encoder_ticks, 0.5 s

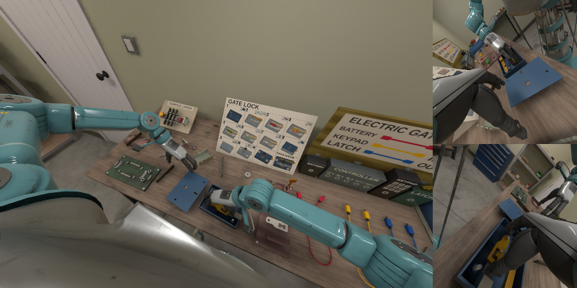R joints 50 12 -89 96 54 -49 -9, 281 107 31, -1 1 -100, -4 100 1, 89, tips 15 -4 125, 21 99 126, 4 101 125. L joints 73 76 -102 102 121 -47 -82, 346 328 91, 0 0 -100, -8 100 0, 96, tips 16 13 123, 22 -106 124, 4 -107 126. Torso joints 425. Base. Camera 104 35 619, 59 30 -75, 45 -89 0
2619,2181,1030,3142,2657,1488,1948,89,15,-4,125,21,99,126,4,101,125,2879,2918,893,3211,3421,1513,1114,96,16,13,123,22,-106,124,4,-107,126,425,0,0,2048

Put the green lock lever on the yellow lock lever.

2680,2282,1075,3214,2773,1459,1876,89,15,-5,124,21,98,126,4,99,125,2879,2918,893,3211,3420,1514,1115,96,16,13,123,21,-105,124,4,-107,126,425,0,0,2048
